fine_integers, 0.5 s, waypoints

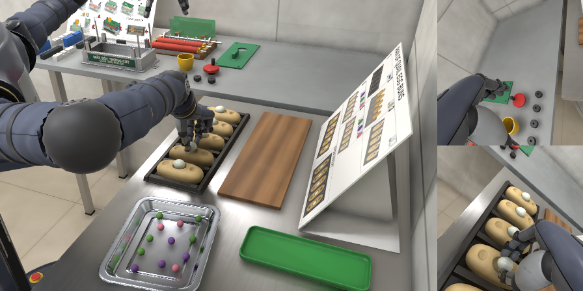R 464 -135 56, -1 0 -100, 62 78 -1, 15, tips 15 31 124, 24 60 126, 6 62 125, -10 40 62, -21 39 56. L 501 280 254, 0 0 -100, -100 0 0, 96, tips 15 12 123, 21 -106 124, 4 -106 125, -13 -107 122, -28 -104 102. Camera 291 -941 605, 24 79 -56, 96 -30 -1
46417,-13491,5616,-10385,-29600,80,1540,1507,3090,12420,2385,6018,12589,621,6243,12487,-951,4022,6177,-2073,3904,5565,50083,27981,25430,22217,-22191,-27,9600,1510,1200,12309,2106,-10566,12423,400,-10620,12530,-1251,-10689,12154,-2812,-10439,10221

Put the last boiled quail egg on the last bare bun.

46502,-13320,7343,-12150,-29003,-52,54,1590,3737,12289,2298,5567,12475,617,6022,12397,-1048,4119,5903,-2111,4000,5462,50064,28016,25431,22225,-22185,-24,9600,1510,1199,12309,2106,-10566,12423,400,-10620,12530,-1251,-10689,12155,-2812,-10439,10221
